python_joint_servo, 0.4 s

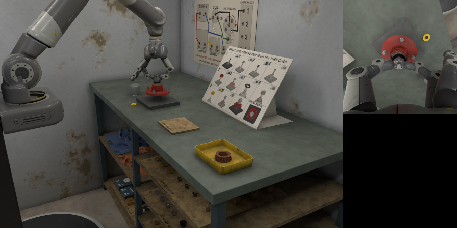R joints 7 36 28 87 -38 73 -135, 651 129 125, 0 0 -100, -76 65 0, 21, tips 0 -25 157, 30 114 166, 0 19 159, -30 114 166. Torso joints 659. Base. Camera -48 -1168 484, 48 80 -35, 85 -52 -1
arm.servo_j([0.122, 0.633, 0.483, 1.514, -0.668, 1.268, -2.349])
arm.gripper.move(0.021)
arm.move_thumb(0.000, -0.025, 0.157)
arm.move_index(0.030, 0.114, 0.166)
arm.move_middle(0.000, 0.019, 0.159)
arm.move_ring(-0.030, 0.114, 0.166)
torso.move(0.659)
base.move(0.000, 0.000, 0.000)

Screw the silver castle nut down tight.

arm.servo_j([0.010, 0.607, 0.316, 1.511, -0.543, 1.243, -1.560])
arm.gripper.move(0.006)
arm.move_thumb(0.000, -0.017, 0.154)
arm.move_index(0.030, 0.104, 0.173)
arm.move_middle(0.000, 0.007, 0.153)
arm.move_ring(-0.030, 0.104, 0.173)
